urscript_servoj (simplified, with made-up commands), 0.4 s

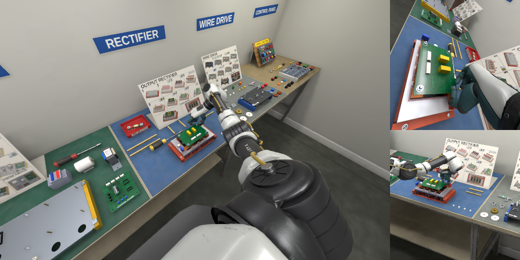R joints 39 37 52 70 -90 -81, 507 -445 80, 4 8 -100, 48 87 9, 6, tips 17 31 106, 18 63 108, 7 43 74, -10 40 66, -22 39 59. Torso joints 447. Base. Head -40 48. Camera 53 -57 698, 51 -43 -74, -64 -77 0
servoj([0.6757, 0.6501, 0.9037, 1.2181, -1.5706, -1.4151])
rq_move(238)
set_thumb([0.017, 0.031, 0.106])
set_index([0.018, 0.063, 0.108])
set_middle([0.007, 0.043, 0.074])
set_ring([-0.010, 0.040, 0.066])
set_little([-0.022, 0.039, 0.059])
set_torso([0.447])
set_base([0.000, 0.000, 0.0000])
set_head([-0.6964, 0.8345])

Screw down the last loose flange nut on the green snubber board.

servoj([0.6760, 0.6497, 0.9035, 1.2174, -1.5697, -1.4147])
rq_move(249)
set_thumb([0.018, 0.031, 0.107])
set_index([0.019, 0.054, 0.108])
set_ring([-0.010, 0.040, 0.065])
set_little([-0.021, 0.039, 0.059])
